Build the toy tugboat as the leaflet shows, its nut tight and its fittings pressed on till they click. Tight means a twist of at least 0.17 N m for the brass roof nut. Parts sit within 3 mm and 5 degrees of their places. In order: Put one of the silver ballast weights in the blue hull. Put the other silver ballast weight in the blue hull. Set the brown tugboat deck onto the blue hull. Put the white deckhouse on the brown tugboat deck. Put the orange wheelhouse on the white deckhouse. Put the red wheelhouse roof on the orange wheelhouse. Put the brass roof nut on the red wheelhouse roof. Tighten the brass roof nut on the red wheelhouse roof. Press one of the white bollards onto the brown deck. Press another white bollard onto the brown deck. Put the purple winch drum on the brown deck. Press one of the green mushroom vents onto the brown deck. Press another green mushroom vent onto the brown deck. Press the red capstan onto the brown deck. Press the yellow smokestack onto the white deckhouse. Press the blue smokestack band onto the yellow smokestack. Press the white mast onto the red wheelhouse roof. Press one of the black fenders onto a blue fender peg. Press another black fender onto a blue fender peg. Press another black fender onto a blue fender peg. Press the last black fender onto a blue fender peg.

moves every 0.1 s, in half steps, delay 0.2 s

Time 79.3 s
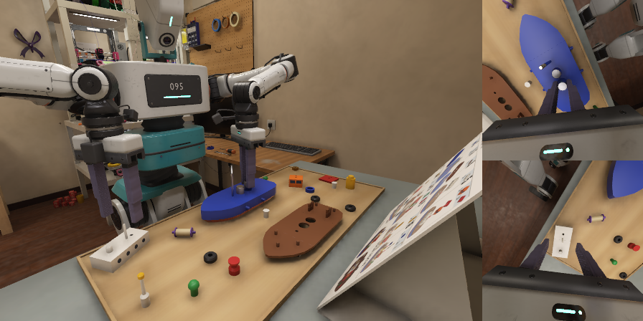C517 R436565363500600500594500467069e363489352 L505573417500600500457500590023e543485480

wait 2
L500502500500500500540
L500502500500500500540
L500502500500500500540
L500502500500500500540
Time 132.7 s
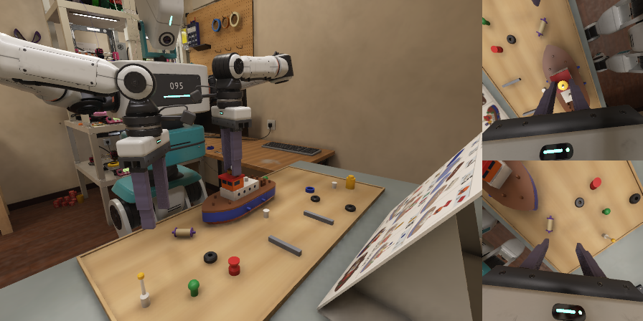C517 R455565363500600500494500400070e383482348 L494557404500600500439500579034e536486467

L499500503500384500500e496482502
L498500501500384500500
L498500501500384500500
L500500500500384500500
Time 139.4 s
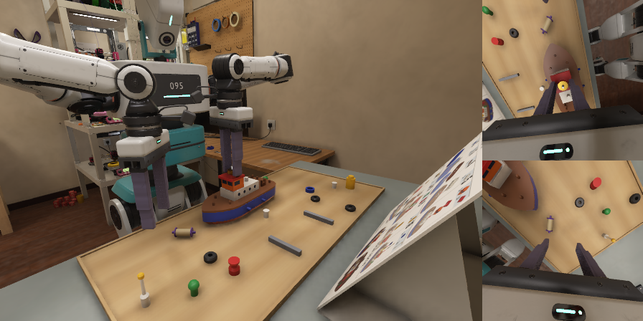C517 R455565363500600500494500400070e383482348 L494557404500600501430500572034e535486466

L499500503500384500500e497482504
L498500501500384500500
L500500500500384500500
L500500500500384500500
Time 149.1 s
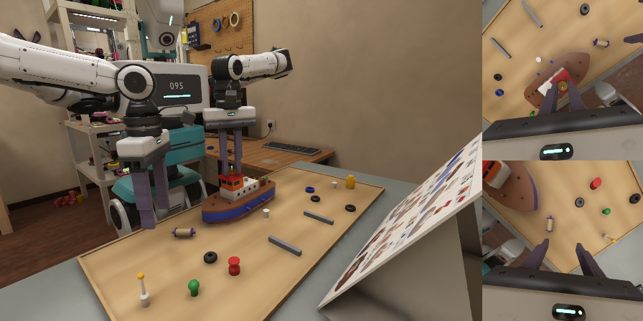C517 R455565363500600500494500400070e383482348 L494557404500600500401501485024e535482467

L501500497500616500500
L501500497500616500500
L501500497501616502500
L501500497501618502500e503510501
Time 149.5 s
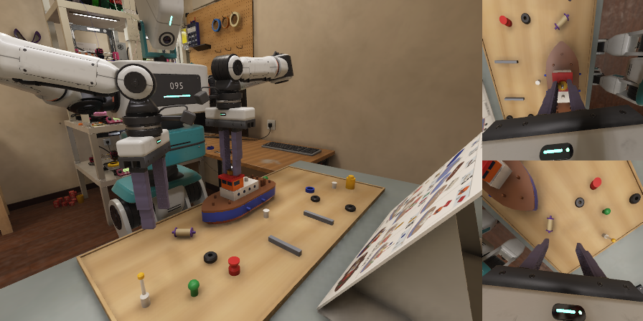C517 R455565363500600500494500400070e383482348 L494557404500600500419500559024e536486467

L501500497500618500500
L499500498500616500500
L497500499500616500500
L497500499500616500500
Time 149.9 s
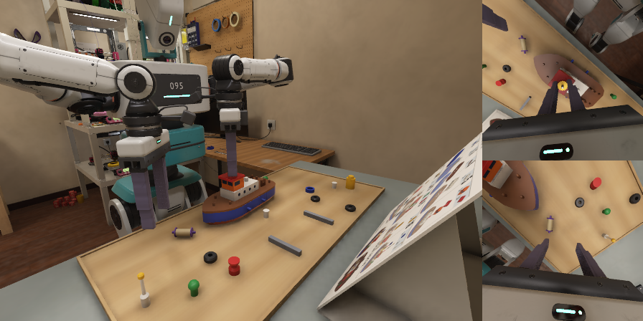C517 R455565363500600500494500400070e383482348 L494557404500600500507500600024e536489466

L497500499500616500500
L498502501500610500500
L496506502500592500500
L496510502502574499500
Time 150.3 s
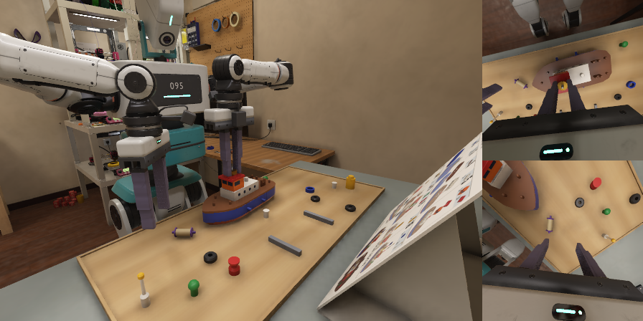C517 R455565363500600500494500400070e383482348 L494557403500600500581500558024e536492466

L496510502502564499500e499504498
L496510502501558502500e499502498
L496510502501554502500
L496510502500546500500
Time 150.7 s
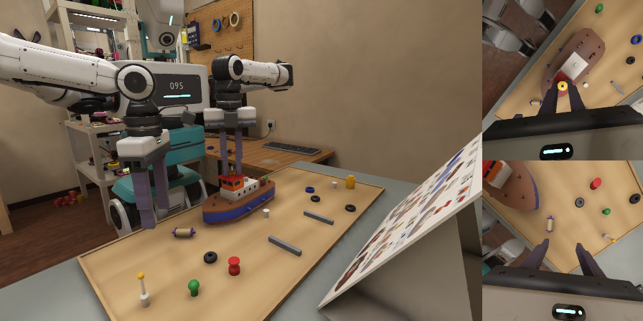C517 R455565363500600500494500400070e383482348 L494557403500600500600500507024e536493466

L496510502500536500500
L496508502503526501500
L496508502503514501500
hold
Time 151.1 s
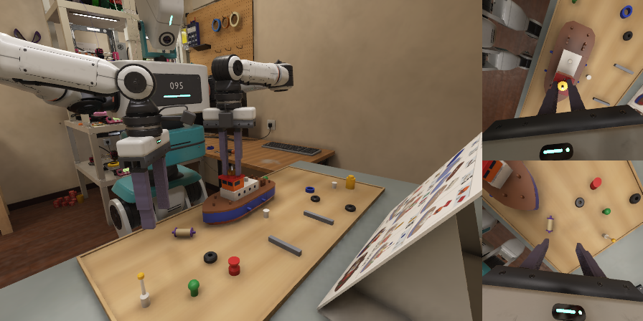C517 R455565363500600500494500400070e383482348 L494557404500600500597500476023e536493466

hold
L500500500500500500500
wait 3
L500500500500500500510
L500500500500500500508
hold
hold
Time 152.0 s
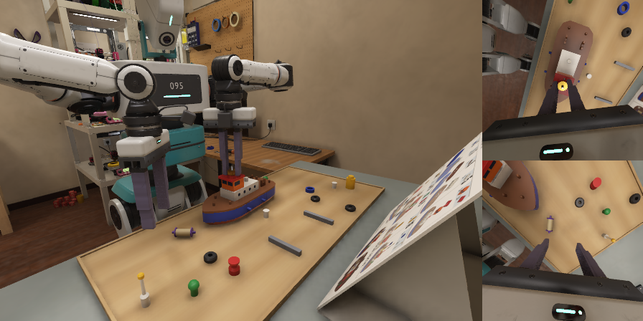C517 R455565363500600500494500400070e383482348 L494557404500600500596500473023e536493465

hold
hold
L500498500
L498484501500502500500
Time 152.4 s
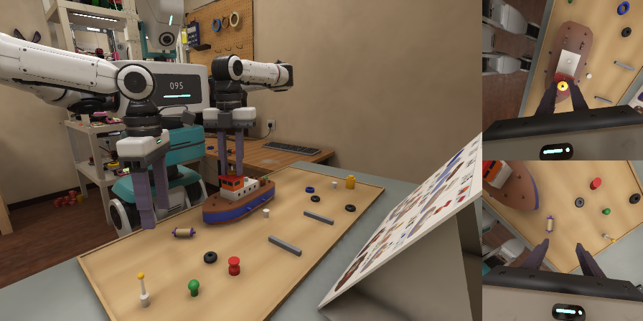C517 R455565363500600500494500400070e383482348 L494557404500600500596500473031e536493466

L504466498501498502500
L521442489500478500500
L545434479500456500500
L570472466500438500500
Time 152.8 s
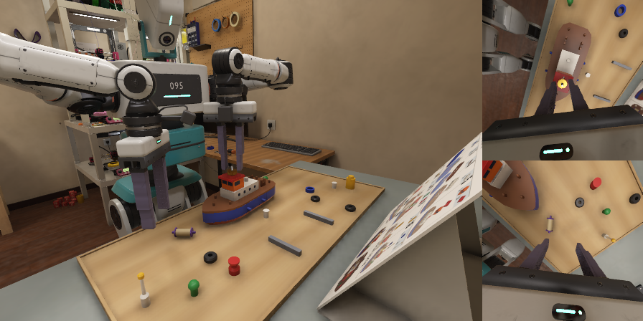C517 R455565363500600500494500400070e383482348 L495552403500600501597500476031e536492466

L583524459500426500500
L572568465500424500500
L552592475499430498500
L531604486499446498500
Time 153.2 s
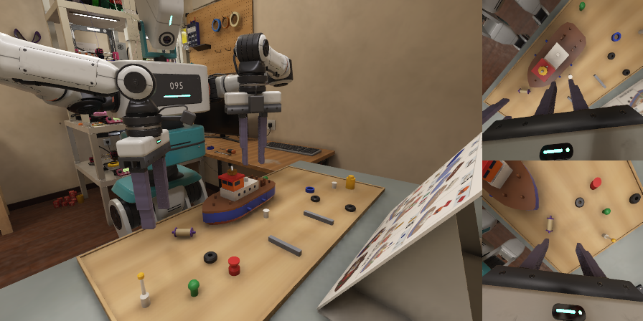C517 R455565363500600500494500400070e383482348 L508548397500600501598500518031e536489466

L514602493499466498500
L505578497499484498500
L502548499
L500522500
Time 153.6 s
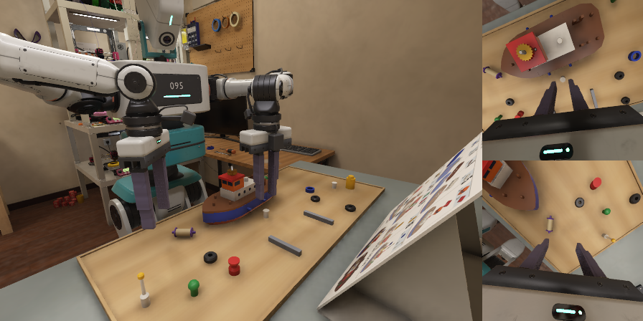C517 R455565363500600500494500400070e383482348 L516572393500600501582500557031e536499465

hold
hold
L500510500498500501503
L500522500
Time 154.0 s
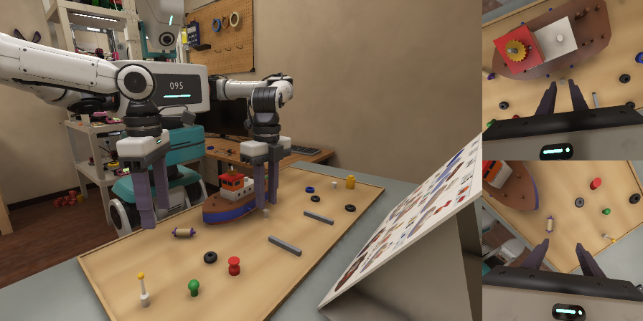C517 R455565363500600500494500400070e383482348 L516576393500600501582499558031e536503465

L500532500
L500536500
L500526500
L500514500
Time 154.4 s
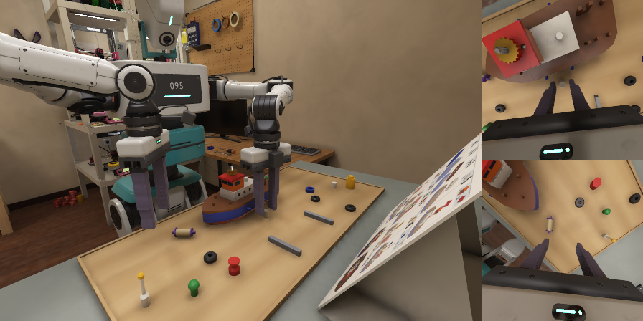C517 R455565363500600500494500400070e383482348 L516582393500600500582500558034e536505465

hold
hold
hold
L500500500500500500466
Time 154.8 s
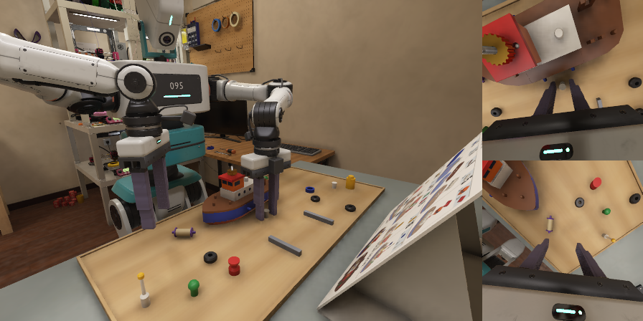C517 R455565363500600500494500400070e383482348 L516584393500600500582500558034e536507465

hold
hold
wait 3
L500486500
L501464502500498500500
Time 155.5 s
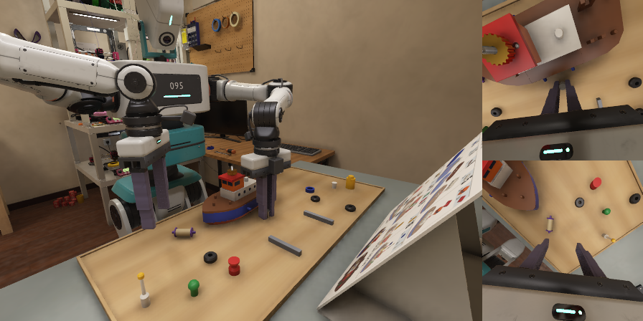C517 R455565363500600500494500400070e383482348 L516584393500600500582500558015e536507465

L503440514500478500500
L506420537502446499500
L510422558503422501500
L513446572501412502500
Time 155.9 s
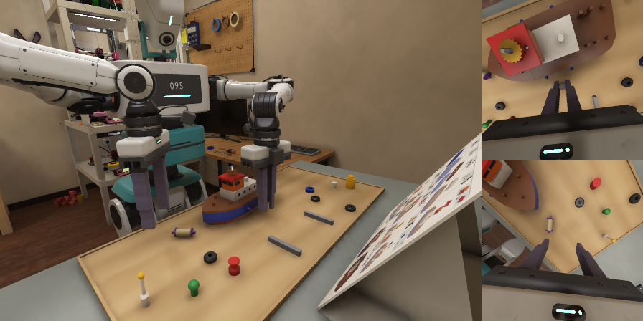C517 R455566363500600500494500400070e383482348 L517577394500600499577500564015e537503466

L514466583501410502500e534470575
L517474588501410502500e532474583
L515492585503416501500
L513522577503428501500
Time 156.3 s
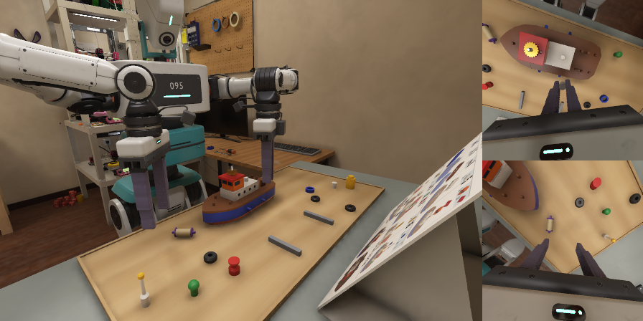C517 R455566363500600500494500400070e383482348 L520564409500600499524501597015e545495480

L510536554503450501500
L504530525501476502500
L500518504500494500500
hold
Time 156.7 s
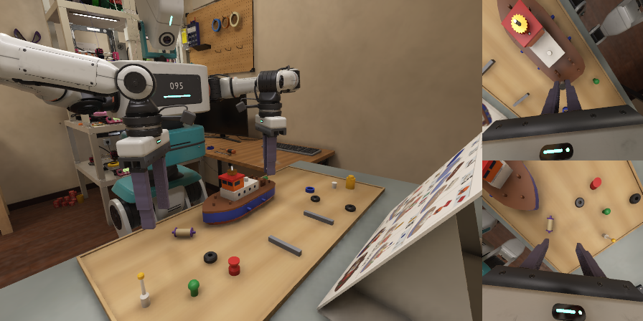C517 R455565363500600500494500400070e383482348 L523566425500600500471500596015e550496495

hold
hold
L501506502
L501514502
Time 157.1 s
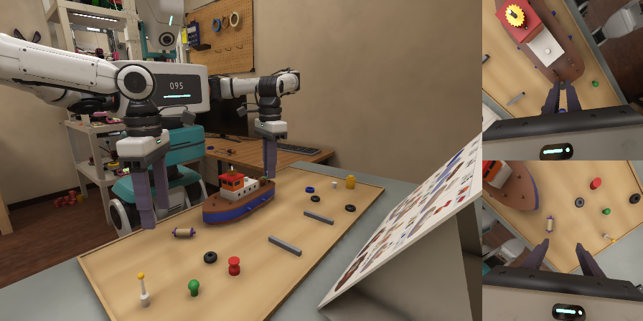C517 R455565363500600500494500400070e383482348 L523569426500600500468500595015e550497496

L499520503
L498522501
L500530500
L502536499
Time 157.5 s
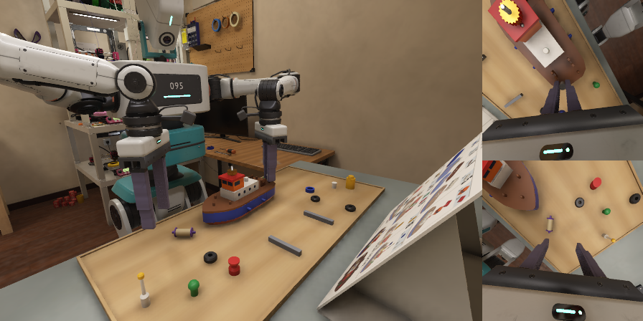C517 R455565363500600500494500400070e383482348 L523572426500600500468500595015e550498496

L500534500
L500532500
L500520500
L500506500
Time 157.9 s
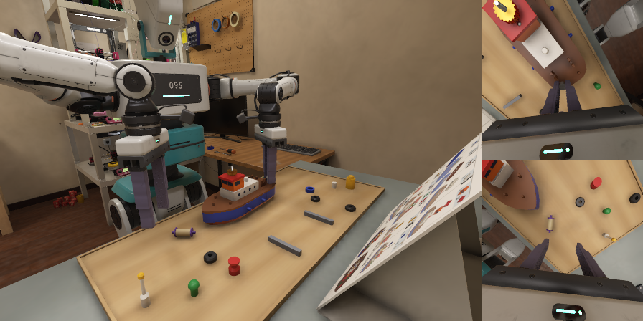C517 R455565363500600500494500400070e383481348 L523573426501600500468501595015e550499496

L500504500
hold
hold
hold
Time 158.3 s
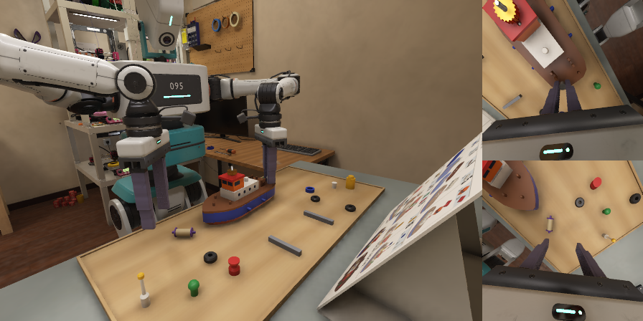C517 R455566363500600500494500400070e383482348 L523573426500600500468500595015e550499496

L500500500
hold
hold
hold
L500500500500500500518
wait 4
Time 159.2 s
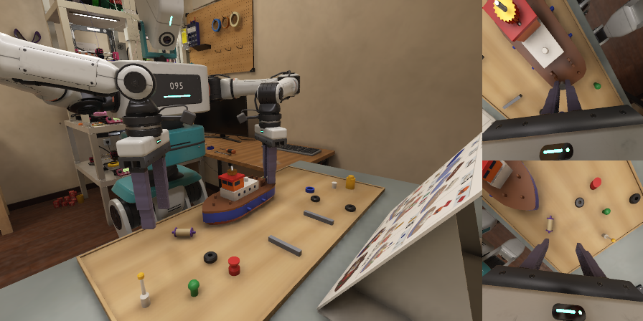C517 R455565363500600500494500400070e383482348 L523573426500600500468500595015e550499496

hold
hold
L502486499
L507468501
L540466508
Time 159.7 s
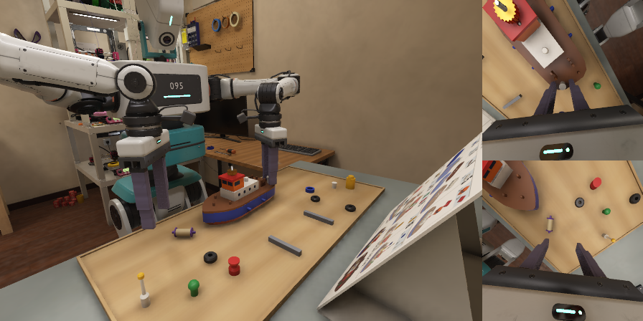C517 R455565363500600500494500400070e383482348 L523573426500600500468500595033e550499496

L581480517500502500500
L607500519500504500500
L615516521500504500500
L618524522502504499500
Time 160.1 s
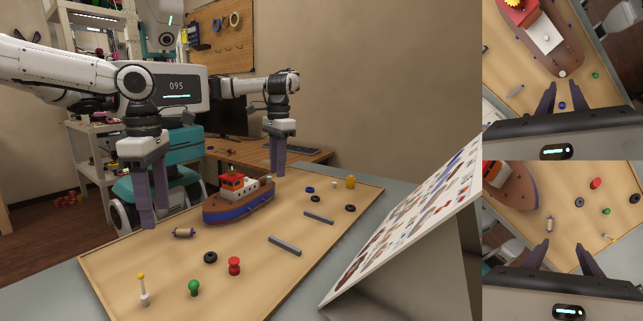C517 R455565363500600500494500400070e383482348 L529567427500600500469500595033e551497501

L618526522
L616524523499504498500
L613524522
L590518516499502498500
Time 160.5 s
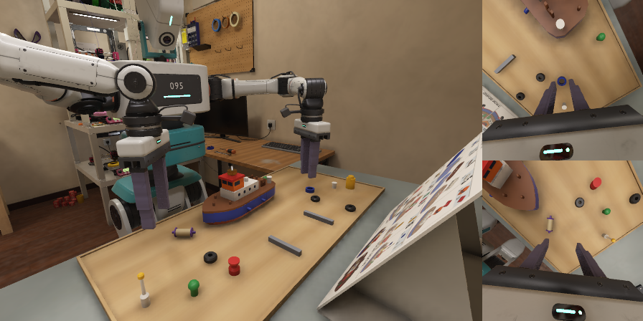C517 R455565363500600500494500400070e383482348 L558572433500600501472499596033e551500507

L559512510
L531506504
L512502501
hold
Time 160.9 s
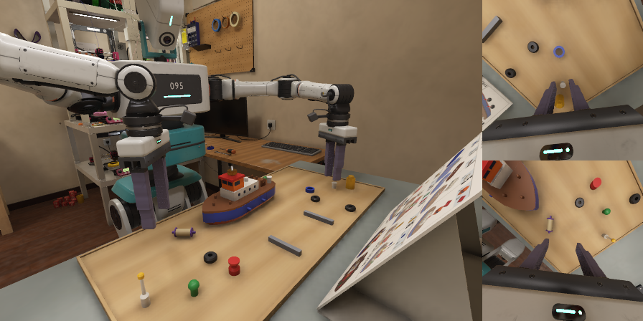C517 R455565363500600500494500400070e383482348 L577576436499600500473500596033e551502507

L499500498
hold
hold
hold
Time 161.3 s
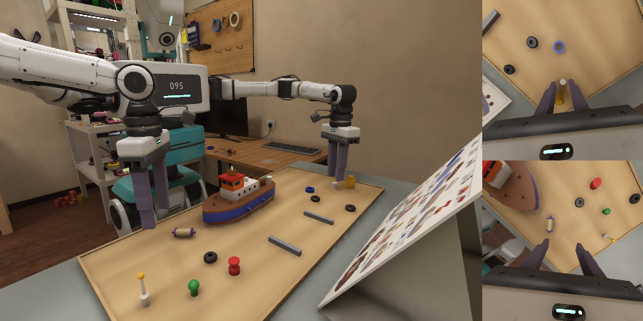C517 R455565363500600500494500400070e383482348 L579576437500600500474500596033e551503506

L499500498
hold
hold
L500510500
L500522500
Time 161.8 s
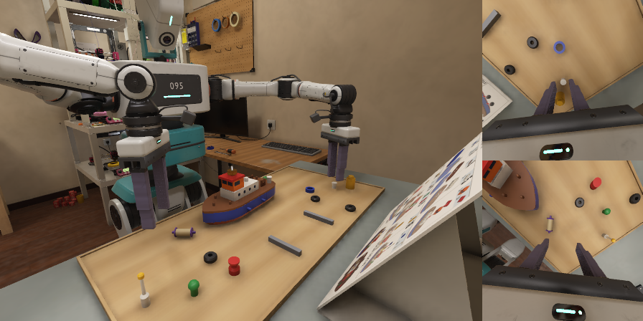C517 R455565363500600500494500400070e383482348 L579576436500600500474500596033e551503506

L501534502
L499536503
L500526500
L500512500
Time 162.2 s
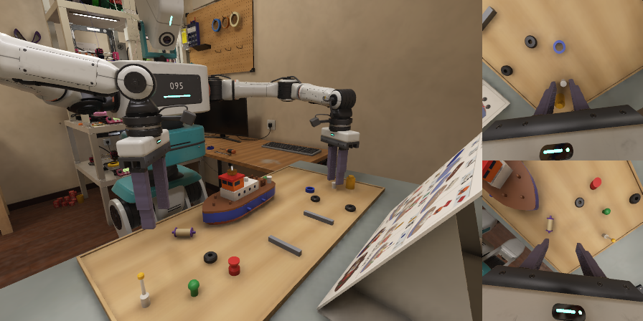C517 R455565363500600500494500400070e383482348 L579580437500600500474500596033e551505506

L500504500
hold
hold
hold
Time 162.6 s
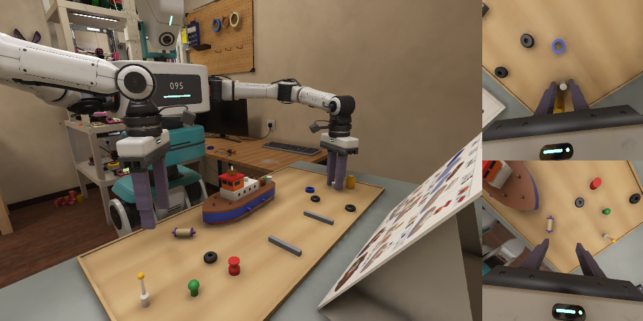C517 R455565363500600500494500400070e383482348 L579584437500600500474500596033e551506506

L500500500
L500500500500500500467
hold
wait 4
L497488499
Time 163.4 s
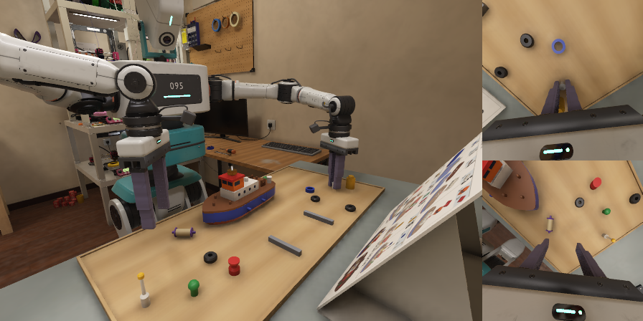C517 R455565363500600500494500400070e383482348 L579584437500600500474500596015e551506506

L496466500e502478504
L468452499
L421454496501498502500
L389460495
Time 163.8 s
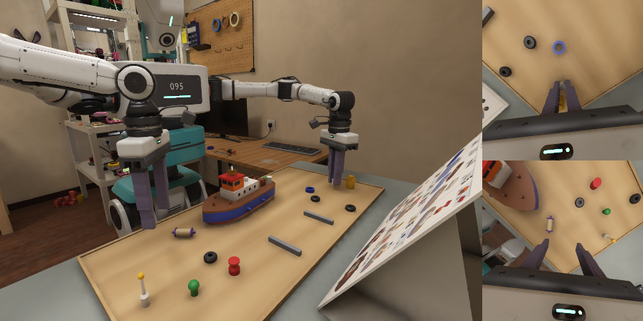C517 R455566363500600500494500400070e383482348 L578579437500600500473500596015e551504506

L376466497501498502500
L373472494501496502500
L373474494501496502500
L371474495501496502500
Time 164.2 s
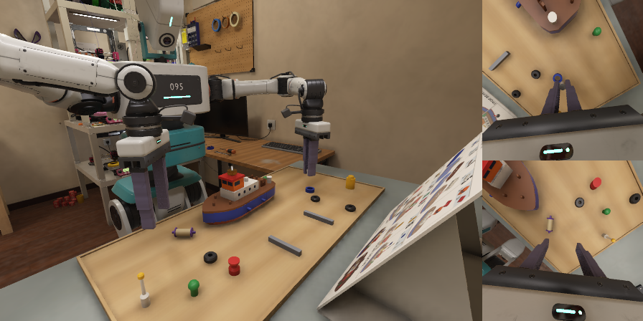C517 R455565363500600500494500400070e383482348 L553571436501600500472501596015e551500511

L371472495501496502500
L382482494e497480459
L398504494502498504500e496492453
L428518497
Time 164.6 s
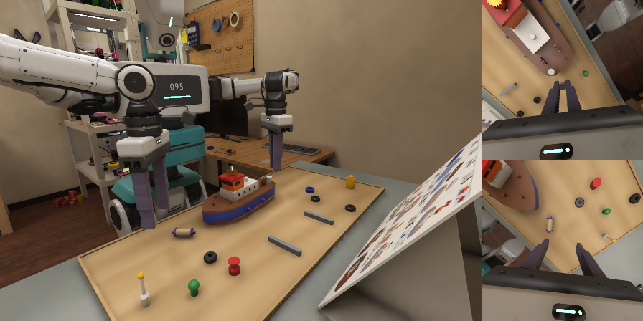C517 R455565363500600500494500400070e383482348 L526565435501600500469501595015e551497506

L468520499
L493516499498500501500
hold
hold
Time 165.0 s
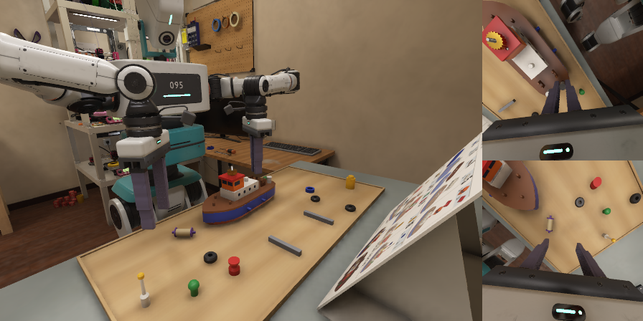C517 R455566363500600500494500400070e384481348 L513568434500600501468499595015e550496499

hold
L500506500
L500514500
L500518500
L500520500
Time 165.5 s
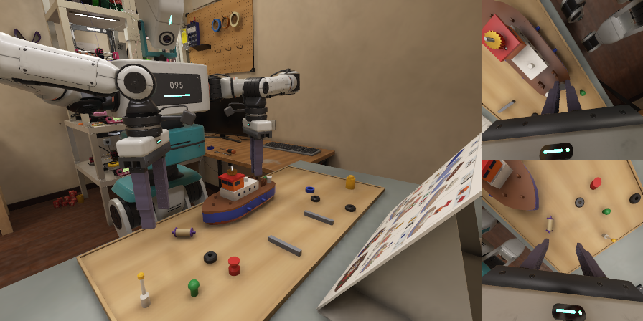C517 R455565363500600500494500400070e383481348 L513569434500600500468500595015e550497499

L500530500
L500538500
L500534500
L499532498
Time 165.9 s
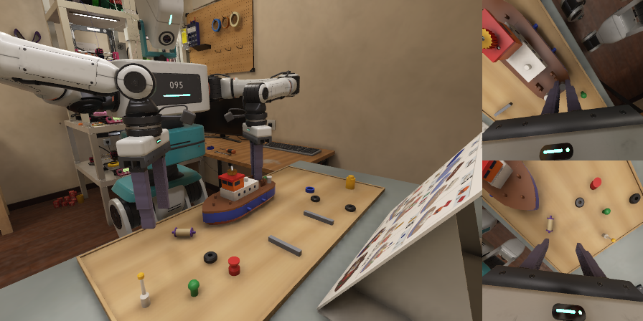C517 R455565363500600500494500400070e383481348 L513573434501600500468500595015e550499499

L499518498
L499506498
L499502498
hold
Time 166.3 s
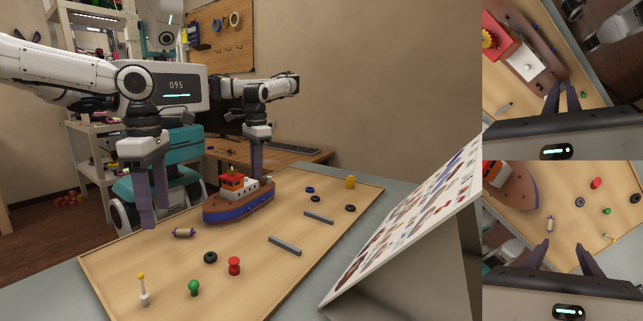C517 R455566363500600500494500400070e384481348 L513573434501600500468500595015e550499499

hold
hold
L500500500500500500500
hold
hold
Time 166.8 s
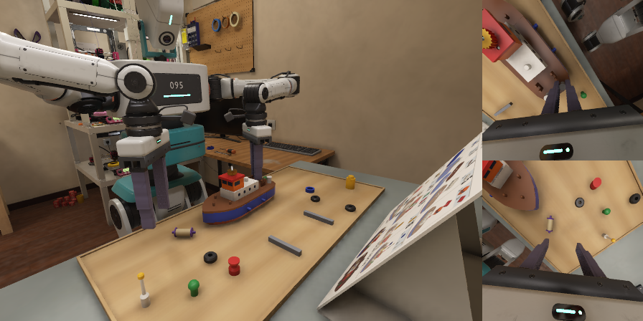C517 R455565363500600500494500400070e383481348 L513573434500600500468500595015e551499499

hold
R500500500500500500462 L500500500500500500520
hold
hold
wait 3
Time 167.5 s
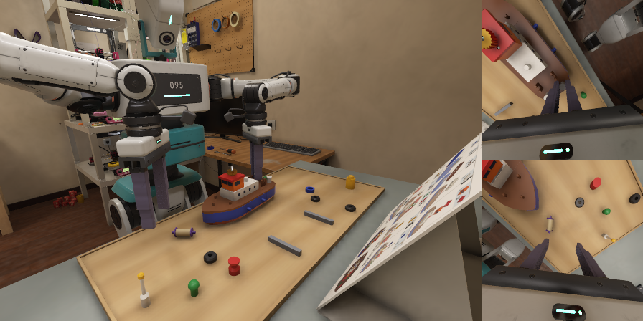C517 R455565363500600500494500400070e383481348 L513573434501600499468501595026e551499499

hold
R506508508 L500482500
R516516519 L505460504
R531530534 L526452532501498502500
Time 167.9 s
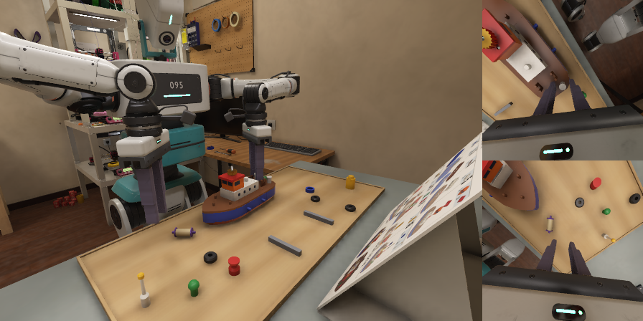C517 R455565363500600500494500400032e383481348 L513573434501600500468501595035e551499499

R542542546 L549456569501494502500
R541538544 L567476594500490500500
R527526531 L573498602500490500500
R512514514 L574508603502490499500
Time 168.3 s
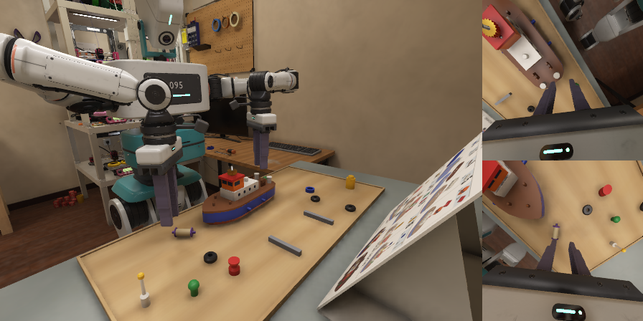C517 R460571368500600500494500400032e394482347 L517565439500600500467500594035e551496510

R505504504 L574508603502490499500
L559506584
L541506557502496499500
L522504529
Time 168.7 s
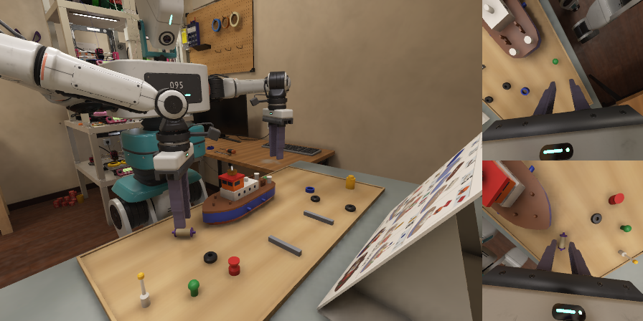C517 R465576374500600500494500400032e400483348 L536564465500600499459501591035e546499540

hold
L501500502
hold
hold
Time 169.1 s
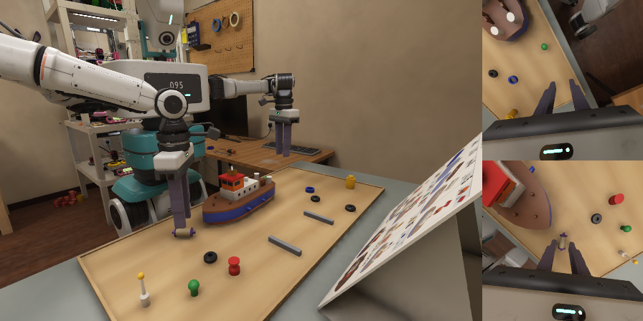C517 R465575374500600500494500400032e400483348 L541565473500600500457500590035e542500548

hold
R499512498
R499524498
R499534498
R499538498500502500500e511512499
